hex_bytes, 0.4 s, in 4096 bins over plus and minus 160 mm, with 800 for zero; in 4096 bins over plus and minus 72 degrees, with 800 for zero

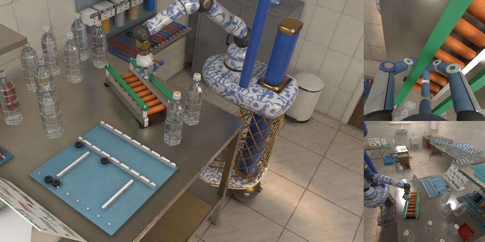R -72 1082 1540, 13 99 6, -83 14 -54, 16, tips 0 -26 147, 8 7 142, -7 8 142. Base. Camera 1200, 6 66 75, 100 -9 0

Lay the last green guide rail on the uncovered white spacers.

8087F7818814806800FED800800800800800800800800800800800800
